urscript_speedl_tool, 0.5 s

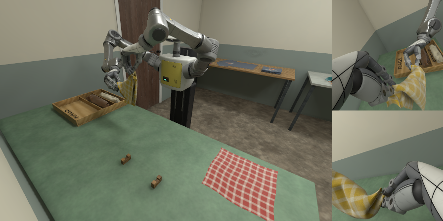R -278 331 850, 61 55 -57, -64 -8 -76, 0, tips 18 47 134, 26 57 137, 5 50 134, -12 52 131. L -155 191 715, -12 97 19, 96 17 -23, 0, tips 19 -51 131, 26 -61 137, 6 -49 132, -12 -51 132. Base. Camera 1410, 1 50 87, 100 -3 0

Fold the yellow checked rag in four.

speedl(in_tool([0.040, 0.016, -0.074, -0.01, -0.43, -0.18]), a=5) # right
rq_move(255) # right
set_thumb([0.000, 0.000, 0.000]) # right
set_index([0.000, 0.000, 0.000]) # right
set_middle([0.000, 0.000, 0.000]) # right
set_ring([0.000, 0.000, 0.000]) # right
speedl(in_tool([-0.011, 0.034, 0.032, 0.05, 0.12, -0.20]), a=5) # left
rq_move(255) # left
set_thumb([0.000, 0.000, 0.000]) # left
set_index([0.000, 0.000, 0.000]) # left
set_middle([0.000, 0.000, 0.000]) # left
set_ring([0.000, 0.000, 0.000]) # left
set_base([0.000, 0.000, 0.000])
